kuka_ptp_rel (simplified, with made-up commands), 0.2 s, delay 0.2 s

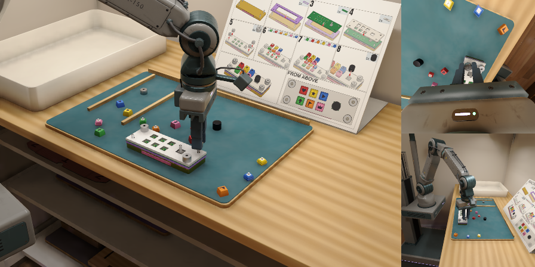R joints 23 25 -16 98 8 59 -165, 469 -297 846, -1 0 -100, -84 -54 1, 17. Torso joints 344. Camera -167 -991 1428, 58 63 -52, 73 -68 0

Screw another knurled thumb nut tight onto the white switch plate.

PTP_REL {A1 0.12, A2 0.36, A3 0.11, A4 0.25, A5 0.11, A6 -0.58, A7 -0.11}
GRIP(13.0)
